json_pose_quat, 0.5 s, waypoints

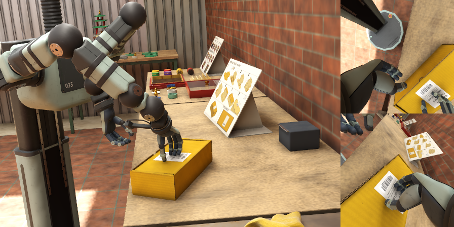R 492 0 88, 0 1 -100, -13 99 1, 37, tips 14 15 104, 18 65 105, 4 64 105, -11 66 102. L 344 -8 132, 85 13 -51, 50 11 86, 17, tips 13 -25 105, 18 -54 106, 4 -54 105, -11 -54 102. Base. Camera 1206 -1004 537, -55 80 -25, 83 55 -7
{"right": {"position": [0.492, 0.000, 0.088], "rotation": [0.000, 0.064, -0.998, -0.006], "gripper": 0.037, "thumb": [0.014, 0.015, 0.104], "index": [0.018, 0.065, 0.105], "middle": [0.004, 0.064, 0.105], "ring": [-0.011, 0.066, 0.102]}, "left": {"position": [0.344, -0.008, 0.132], "rotation": [0.326, 0.555, 0.670, 0.369], "gripper": 0.017, "thumb": [0.013, -0.025, 0.105], "index": [0.018, -0.054, 0.106], "middle": [0.004, -0.054, 0.105], "ring": [-0.011, -0.054, 0.102]}, "base": [0.000, 0.000, 0.000]}

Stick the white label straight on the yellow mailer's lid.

{"right": {"position": [0.525, 0.004, 0.085], "rotation": [0.001, 0.063, -0.998, -0.005], "gripper": 0.044, "thumb": [0.011, 0.010, 0.104], "middle": [0.003, 0.068, 0.106]}, "left": {"position": [0.345, -0.008, 0.131], "middle": [0.004, -0.055, 0.106]}}
